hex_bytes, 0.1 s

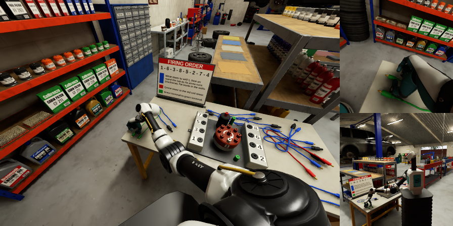R -232 636 478, -18 92 -35, -89 0 46, 13, tips 17 27 107, 17 67 107, 6 43 74, -10 41 66, -21 39 60. Base. Head -30 42. Camera 651, 1 69 72, 100 -1 0

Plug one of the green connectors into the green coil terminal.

7FE803844800800800DBC800800800800800800800800800800800800800800800800800800800800
